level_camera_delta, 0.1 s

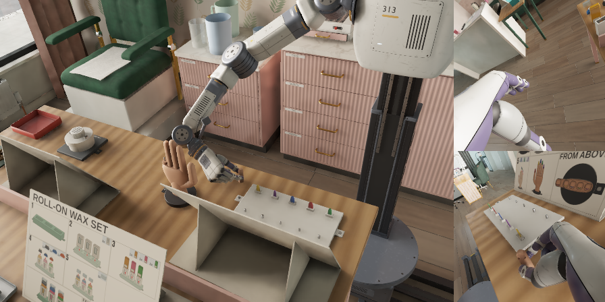R -31 882 974, 80 60 9, 11 1 -99, 3, tips 16 35 124, 15 61 125, 6 45 63, -10 43 56, -22 42 51. L 506 482 655, 0 100 0, 17 0 99, 96, tips 15 12 123, 21 -106 124, 4 -106 125, -13 -107 122, -28 -104 102. Base. Camera 913, -5 62 78, 100 8 0

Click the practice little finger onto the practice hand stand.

R500502500500500500501t500498500i500503500m500500500r500500500l501499501 L500500500 B500500500
